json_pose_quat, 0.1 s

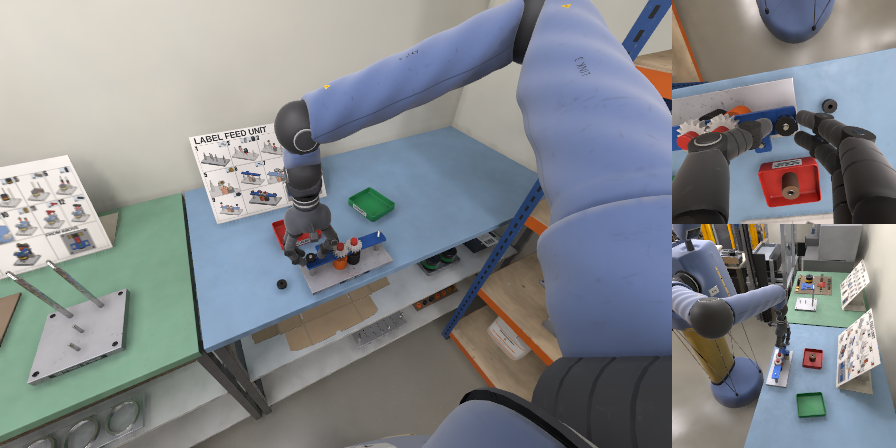R 600 -114 106, -1 0 -100, 11 99 0, 30, tips 0 -27 176, 15 25 178, -15 25 178. Base. Camera 135 -31 674, 68 -23 -70, -32 -95 0
{"arm": {"position": [0.600, -0.114, 0.106], "rotation": [0.003, -0.054, -0.999, -0.002], "gripper": 0.030, "thumb": [0.000, -0.027, 0.176], "index": [0.015, 0.025, 0.178], "middle": [-0.015, 0.025, 0.178]}, "base": [0.000, 0.000, 0.000]}

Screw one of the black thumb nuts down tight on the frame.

{"arm": {"position": [0.601, -0.114, 0.106], "rotation": [0.000, 0.159, -0.987, -0.001], "gripper": 0.032, "thumb": [0.000, -0.028, 0.176], "index": [0.015, 0.027, 0.178], "middle": [-0.015, 0.027, 0.178]}}
